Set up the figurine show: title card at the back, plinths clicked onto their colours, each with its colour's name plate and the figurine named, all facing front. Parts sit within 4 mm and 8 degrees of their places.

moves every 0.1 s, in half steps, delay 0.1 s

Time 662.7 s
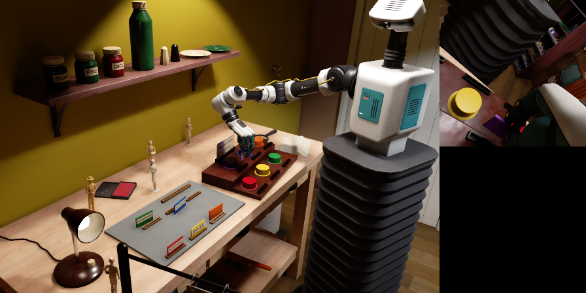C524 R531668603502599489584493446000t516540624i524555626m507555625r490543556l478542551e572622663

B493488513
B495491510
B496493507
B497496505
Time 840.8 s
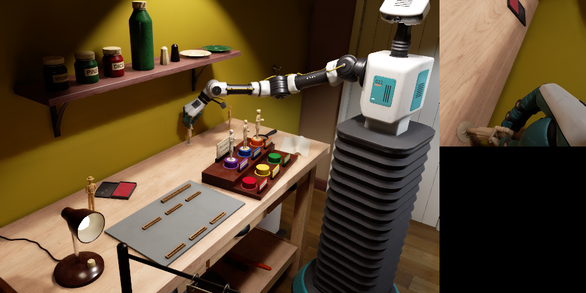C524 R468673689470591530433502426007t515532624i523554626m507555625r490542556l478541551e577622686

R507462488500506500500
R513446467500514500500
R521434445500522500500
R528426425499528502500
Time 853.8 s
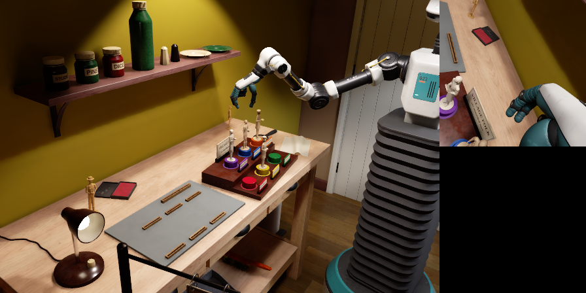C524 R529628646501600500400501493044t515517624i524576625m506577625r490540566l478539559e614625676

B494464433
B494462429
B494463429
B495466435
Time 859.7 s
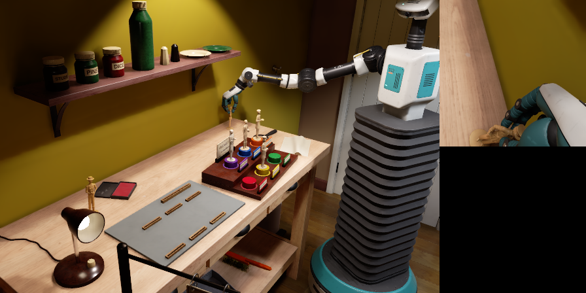C524 R519674748502600501402502480008t515531625i524554626m506554626r490540566l478539559e618624729

Rt501511497i498498498m500496497r500500498l501501498
Rt502514496i498498498m500495498r500500497
Rt502510497m500496498l501501497
Ri499495498r500500497
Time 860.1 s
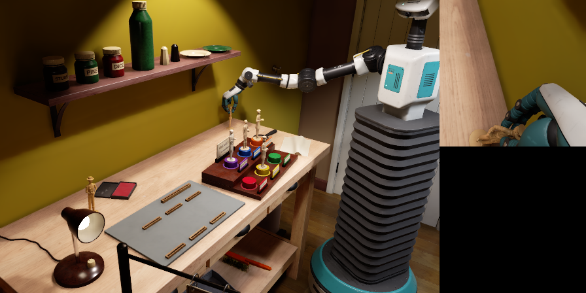C524 R519674748502600501402502480006t516533624i523555626m506555625r490540563l479540558e618624729

Rt500508498m499495498r500500497l500500498
Rl500500498
Rt500509497r500500497l500500498
hold
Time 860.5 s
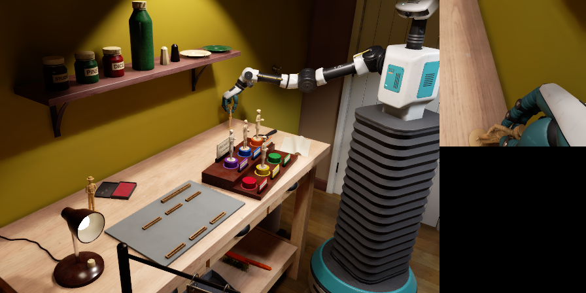C524 R519674748502600501402502480006t516533624i524555625m506554625r490540560l479540555e618624729

Rr500501497l500501498
hold
hold
Rr499501499l500501498
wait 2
Rr500501499
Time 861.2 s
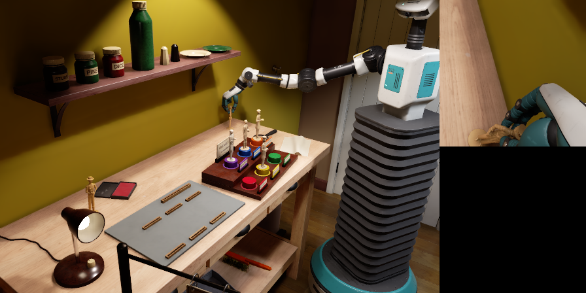C524 R519674748502600501402502480006t516533624i524555625m506554625r490542556l478542551e618624729

hold
R506492499
R507482498
R508468493
R520452480500494500500
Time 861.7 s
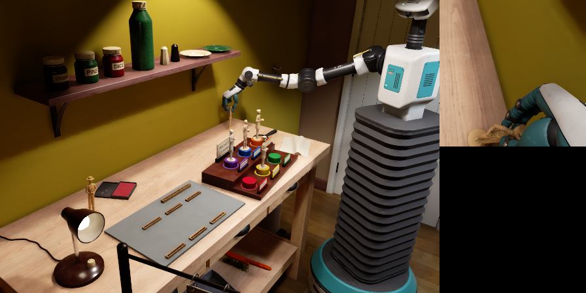C524 R519672747502600501402502480006t516533624i524555625m506554625r490543556l478542551e619624730

R537440463500490500500
R552430444500484500500
R560426433499482502500t500511497
R565424427498480499500t500512497i499494498m500495498
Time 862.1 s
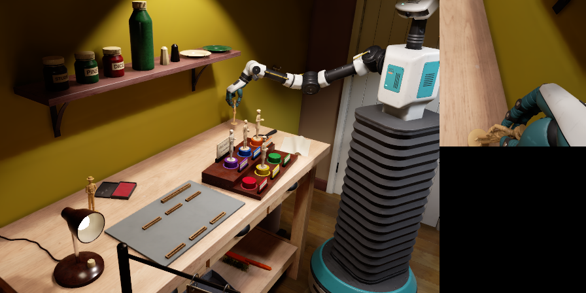C524 R527660739501600501404501471006t515533624i524555625m506554625r490543556l478542551e627630739

R567426425498480499500t500512496
R565426424498480499500
R564426425498480499500m500494497
R564426425498480499500
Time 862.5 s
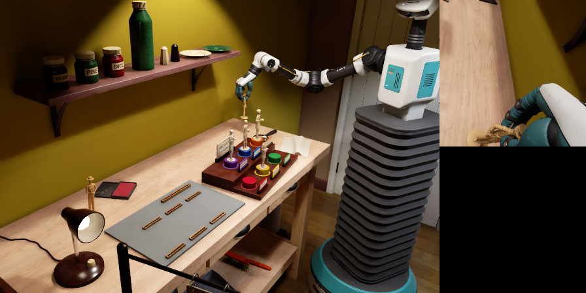C524 R539647725501600501409501459006t515534624i524555626m506554626r490543556l478542551e633630747

R564426425498480499500
R564426425498480499500
R563426427498480499500
R556432432498482499500
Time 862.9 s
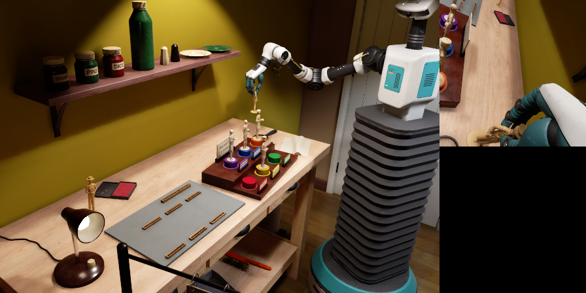C524 R551634711501600501415501448006t515534624i524555625m506554626r490543556l478542551e633627750

R550440440498484499500
R537456456498488499500
R525468471500492500500
R512482484
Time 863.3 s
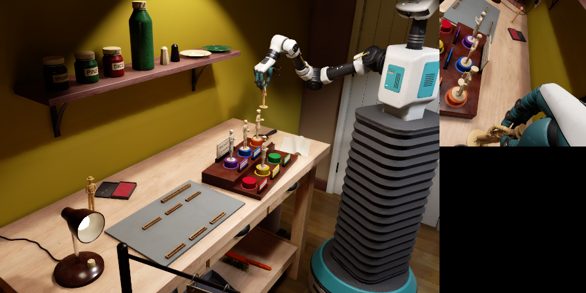C524 R559625702501600501419501441006t515534624i524555625m506554626r490543556l478542551e631627747

hold
hold
hold
hold
hold
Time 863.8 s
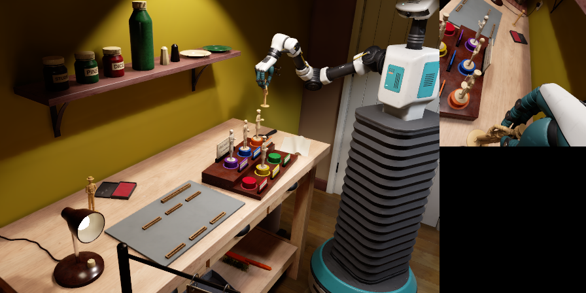C524 R559624702501600501420501440006t515534624i524555625m506554626r490543556l478542551e630627747

R500498497
hold
hold
R501496498
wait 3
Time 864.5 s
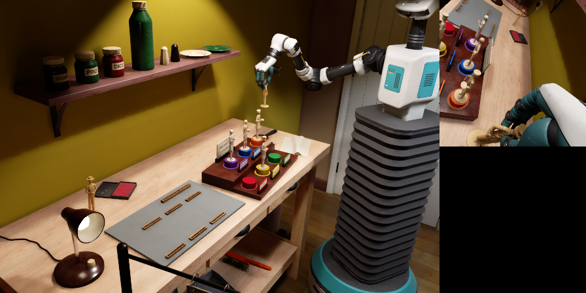C524 R559625701501600501420501440006t515534624i524555625m506554626r490543556l478542551e630627746

B501502499
B502506496
B504510493
B506514491
B508519489
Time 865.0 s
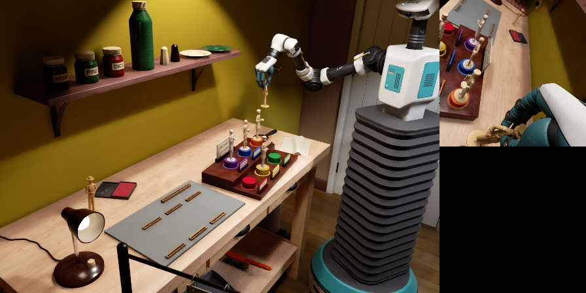C524 R560625701501600501419501441006t515534624i524555625m506554626r490543556l478542551e632627743

B510523487
B511526484
B513530482
B514534479
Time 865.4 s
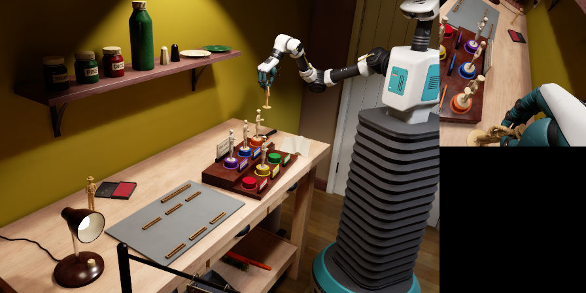C524 R561625696501600501417501445006t515534624i524555625m506554626r490543556l478542551e636627735

B516537477
B517540475
B519544473
B521547471
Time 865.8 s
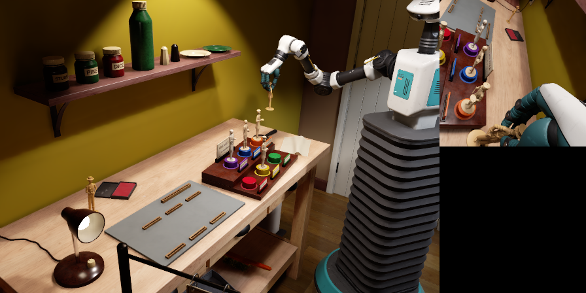C524 R565625689501600501413501451006t515534624i524555625m506554626r490543556l478542551e641627722

B522550469
Rt502511497i498493497 B523553468
B524555466
B525557464
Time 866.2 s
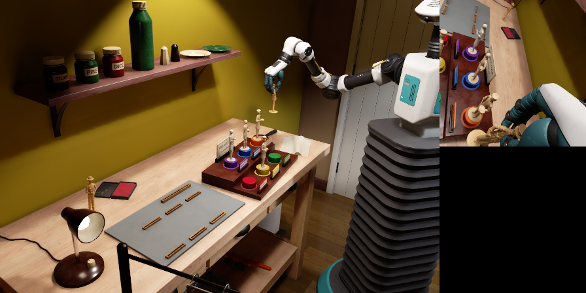C524 R568625678501600501409501459006t515533624i524554625m506554625r490543556l478542551e648627704

B527560462
Rt501510497i499495498m500496498 B528562462
Rt500508498i499496499m500497499 B529565460
B529565460
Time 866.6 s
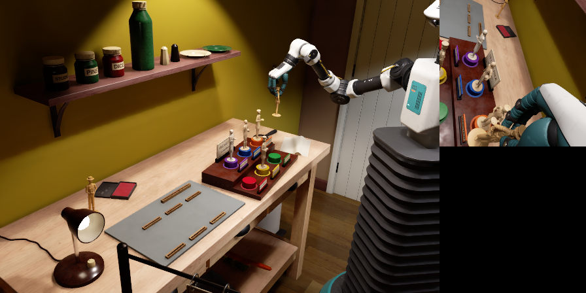C524 R571625666501600500405501469006t516533624i523555625m506554625r490543556l478542551e653627682

Ri499495498 B530567459
Rm500496498 B530568458
B531570456
B532570456
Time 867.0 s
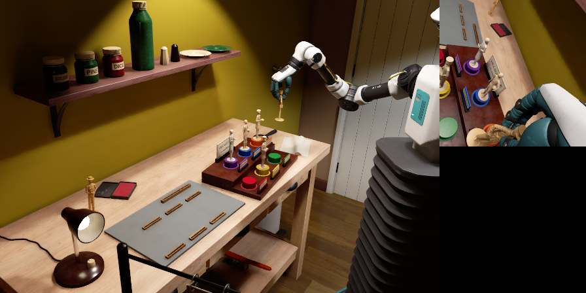C524 R572625652501600500402501481007t515533624i523554625m506554626r490543556l478542551e656627657

B533571456
B532571456
B532571456
B532571456
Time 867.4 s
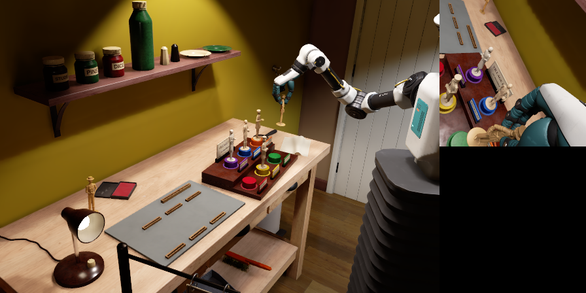C524 R571625636501600500400501494007t515533624i524554625m506554626r490543556l478542551e655627631

B532571456
B531569457
B531569457
B531568458
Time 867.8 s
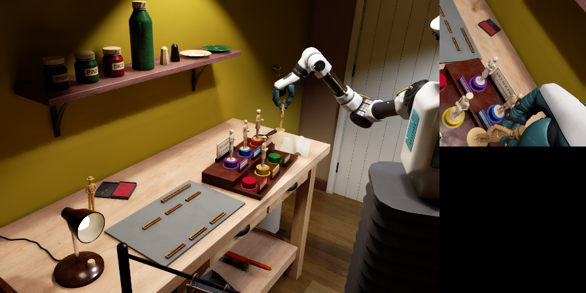C524 R569624622501600500400501507007t515533624i524554625m506554626r490543556l478542551e651627606

B530566459
B529565460
Ri499496499 B528563461
B528562461
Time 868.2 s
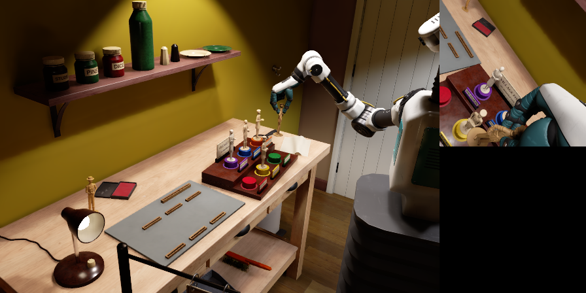C524 R564625608501600500402501519007t515533624i524554625m506554626r490543556l478542551e644627583

B526559463
B525558465
B524555466
Rt501510497 B523552468
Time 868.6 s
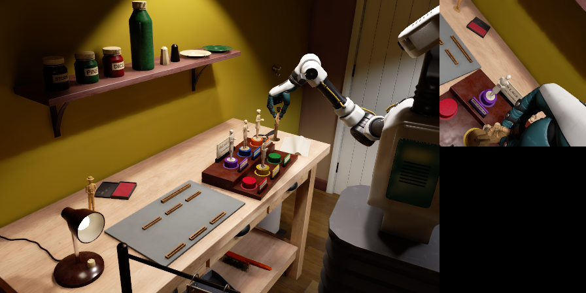C524 R559625597501600500405501530007t515533624i523555626m506554626r490543556l478542551e637627563

B522549469
B520547471
Ri499495498m499495498 B519543473
B517540476
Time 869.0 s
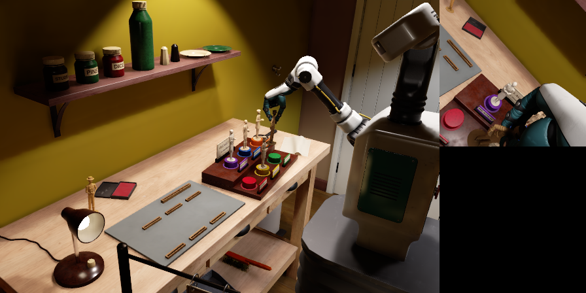C524 R554625588501600500408501538006t516533624i524555626m506554626r490543556l478542551e629627548

Rt501510497 B516536478
B514533480
B512530482
B510526484
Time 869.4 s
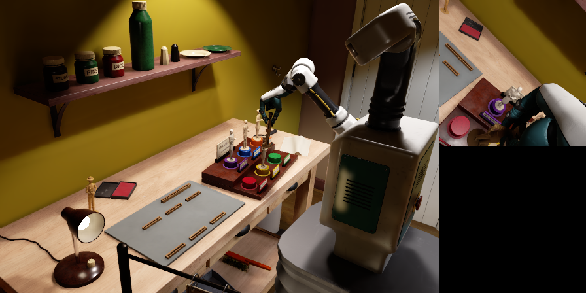C524 R550625582501600500410501544006t516533624i524555625m506554626r490543556l478542551e622627538

B509522486
B508517489
B506514492
B504510494
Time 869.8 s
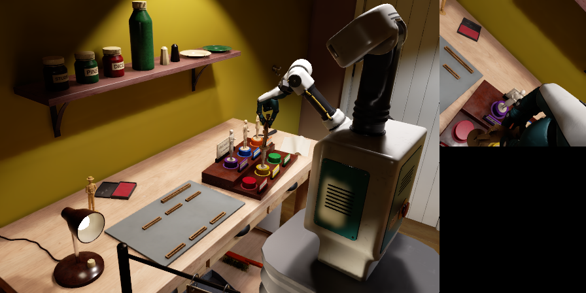C524 R547625578501600500412501547006t516533624i524555625m506554626r490543556l478542551e618627532

B502506497
hold
hold
hold
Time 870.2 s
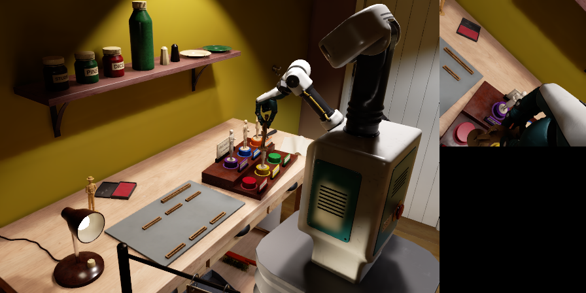C524 R547625578501600500412501548006t516533624i524555625m506554626r490543556l478542551e618627531

hold
hold
R490514497
R482536501501498498500
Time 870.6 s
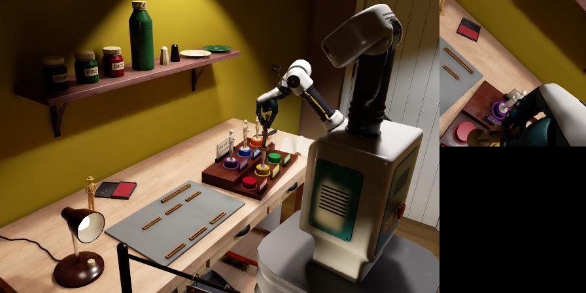C524 R547625578501600500412501548006t516533624i524555625m506554626r490543556l478542551e617628531

R471568505501496498500
R463588509504496498500
R459604511504494498500
R458604508504494498500
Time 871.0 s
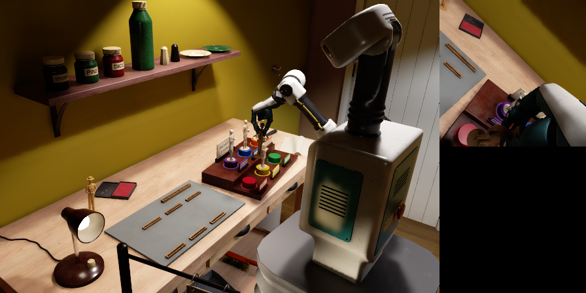C524 R541639579502600501411501546006t516533624i524555625m506554626r490543556l478542551e609639526

R465594506t500511497
R475578503503496500500t500512496i499494497m500495497
R487552500
R497532498i499494498
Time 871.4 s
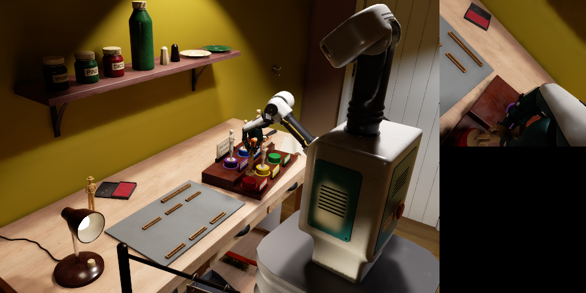C524 R535657581503600502410502543006t515533624i524555625m506554625r490543556l478542551e603647519

R500512497
hold
hold
R500496497
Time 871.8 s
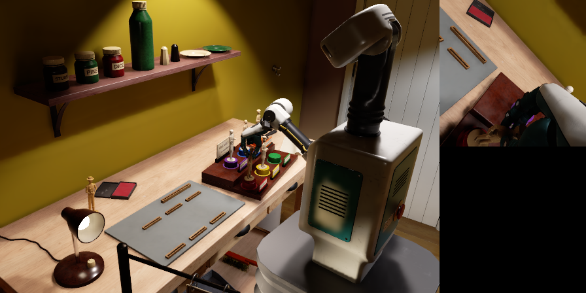C524 R535660581503600503410501543006t515534624i524555625m506554625r490543556l478542551e603648518

hold
R501498498500502500500
R503502500499506502500
R504506501499508502500
R503506500
R501502498
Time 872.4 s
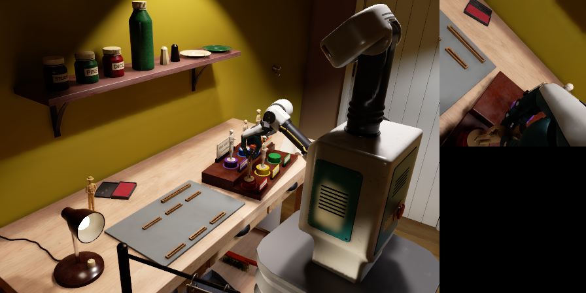C524 R535661581502600502411501546006t515534624i524555625m506554625r490543556l478542551e604648518

R500500497
hold
R500498497
hold
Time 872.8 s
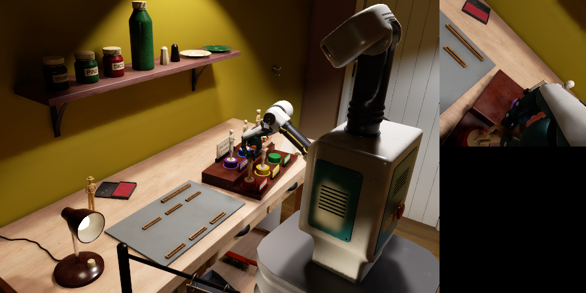C524 R535662582502600502411501546006t515534624i524555625m506554625r490543556l478542551e604648518

hold
hold
R500498497
R500500497
R500502497
R500496497
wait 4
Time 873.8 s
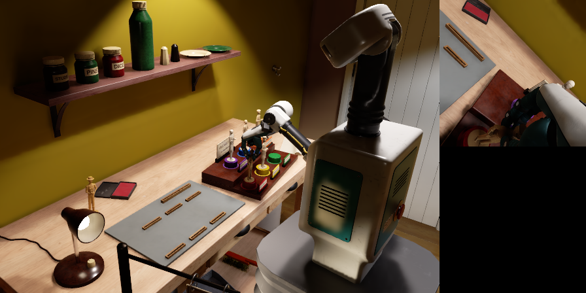C524 R535662582502600502411501546007t515533624i524555626m506555626r490543556l478542551e604648518

hold
Rt501508498i499496499m500497499
Rt500502500i500499500m500499500
Rt500498500i500501500m500501500
Rt500497500i500504500m500504500
Rt500494500i500509500m500509500r500500501l500500501
Rt500482500i500520500m500522500r500500503l500498504
Rt500487500i499515500m500518500r500499503l500499503
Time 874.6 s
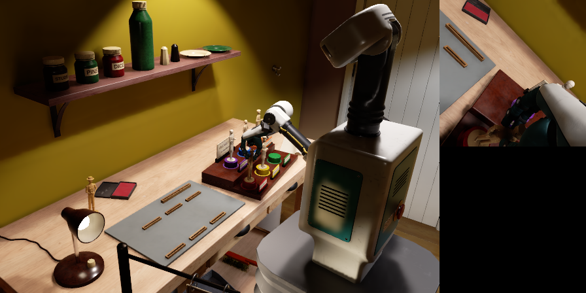C524 R535662582502600502411501546025t515525624i524565626m506565626r490542557l478541552e604648518

Rt500492500i499512500r500498506l501498505
Rr500499504l501500503
Rr500500504l500500503
Rr500500502l500500502
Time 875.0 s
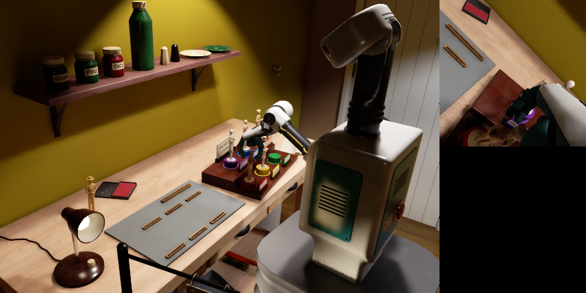C524 R535662582502600502411501546044t515517624i523576626m506577626r490541563l478540557e604648518

Rr500500502
Rr500500502
Rr500500502l501500501
Rr500499501
Rr500499501
Rl500499501
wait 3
R500484497
R500468497
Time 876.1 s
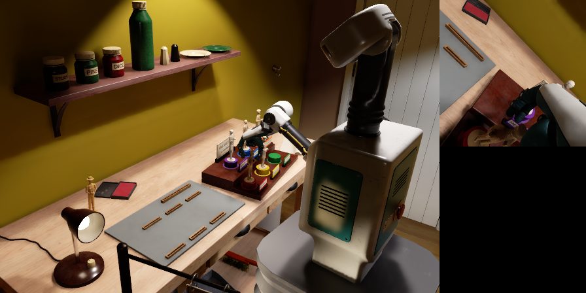C524 R535662582502600502411501546044t515517624i523576626m506577626r490540566l479539560e604648518

R494442498500504500500
R486428502498510499500
R458436508498520499500
R430458514497532500500
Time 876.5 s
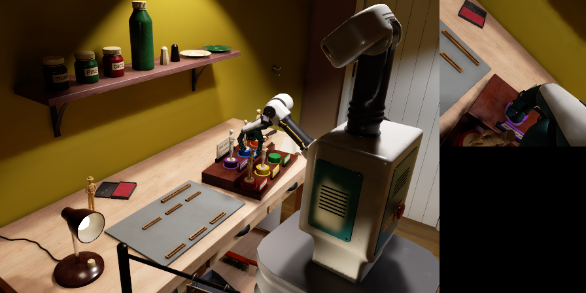C524 R534651582502600501413501550045t515517624i523576626m506577626r490540566l479539560e596645521

R408484517499538502500
R404498519500540500500
R406508520500540500500
R408510519500540500500
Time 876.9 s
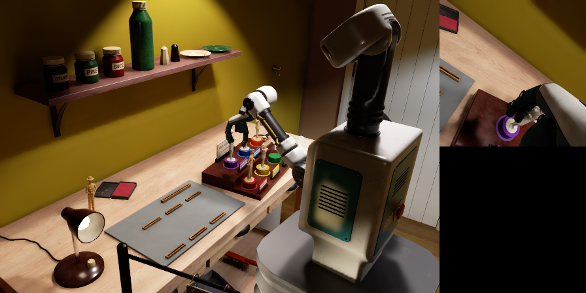C524 R517649586502600499428502569045t515517624i523577626m506577626r490540566l479539560e570643516

R416512516500538500500
R426510513500532500500
R444508509503524500500
R462504506503516500500
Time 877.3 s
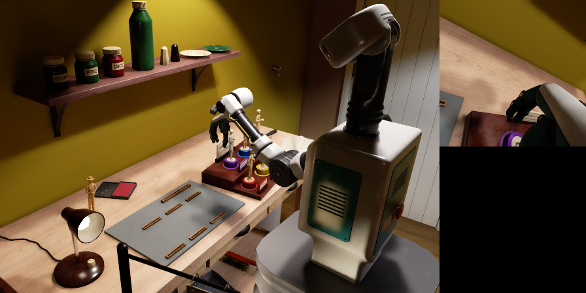C524 R502651590501600497446503584045t515517624i523577626m506577626r490540566l479539560e555636512

R482500501
R494498498502504501500
hold
hold
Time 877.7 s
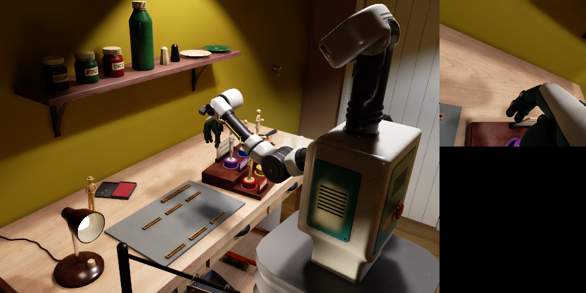C524 R498652590501600498451502587045t515517624i523577626m506577626r490540566l479539560e553635511

R500496497
B502501503
B506503514
B513507529
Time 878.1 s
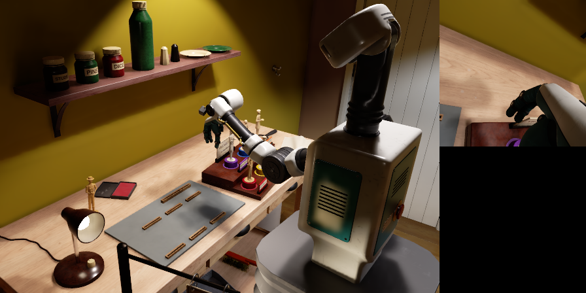C524 R497652590501600499450502587045t515517624i523577626m506577626r490540566l479539560e551635511

B519510544
B525514556
B529516566
B532518573
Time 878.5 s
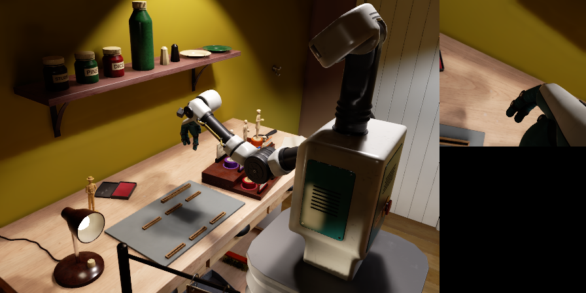C524 R465652580501600499439502579045t515517624i523577626m506577626r490540566l479539560e526635508

B532518574
R505494497500500500500 B532518573
R505494497 B529516566
B525515558
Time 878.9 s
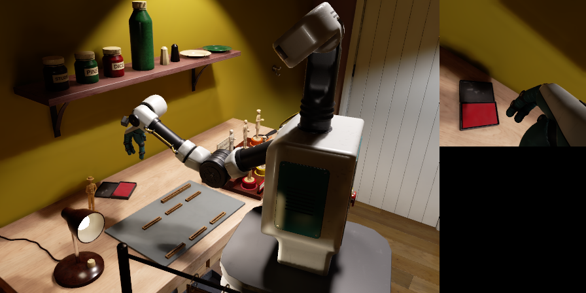C524 R418652556502600499423502564045t515517624i523577626m506577626r490540566l479539560e494635499

B521512548
B515508535
B508504519
hold
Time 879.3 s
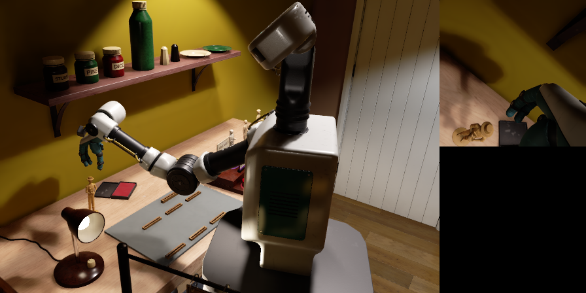C524 R393652536502600499416502554045t515517624i523577626m506577626r490540566l479539560e479635492

hold
hold
hold
hold
